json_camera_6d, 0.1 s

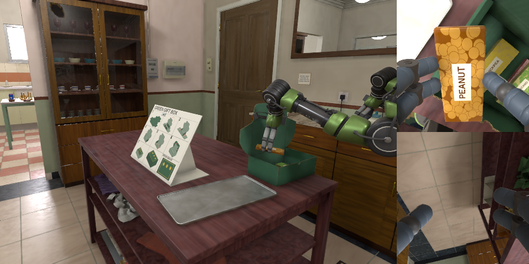R 777 -43 1185, -34 84 41, -79 -3 -61, 60, tips 0 -39 145, 12 38 147, -12 38 146. L 284 58 984, -10 94 31, 47 -23 85, 41, tips 0 28 145, 12 -31 147, -12 -28 146. Base. Camera 431, 1 -97 -24
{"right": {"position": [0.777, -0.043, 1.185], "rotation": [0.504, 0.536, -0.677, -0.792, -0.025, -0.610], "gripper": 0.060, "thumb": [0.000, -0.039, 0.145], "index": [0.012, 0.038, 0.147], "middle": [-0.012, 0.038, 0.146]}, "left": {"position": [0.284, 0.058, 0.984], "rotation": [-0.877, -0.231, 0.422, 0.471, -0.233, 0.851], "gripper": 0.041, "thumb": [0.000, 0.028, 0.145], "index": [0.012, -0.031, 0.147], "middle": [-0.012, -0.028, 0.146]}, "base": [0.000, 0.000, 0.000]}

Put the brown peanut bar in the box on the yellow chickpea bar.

{"right": {"position": [0.777, -0.043, 1.184], "rotation": [0.504, 0.536, -0.677, -0.792, -0.025, -0.610], "gripper": 0.060, "thumb": [0.000, -0.039, 0.146], "index": [0.012, 0.038, 0.147], "middle": [-0.012, 0.038, 0.147]}, "left": {"position": [0.318, 0.051, 1.012], "rotation": [-0.687, -0.309, 0.658, 0.721, -0.172, 0.672], "gripper": 0.026, "thumb": [0.000, 0.020, 0.143], "index": [0.012, -0.024, 0.145], "middle": [-0.012, -0.022, 0.145]}, "base": [0.000, 0.000, 0.000]}
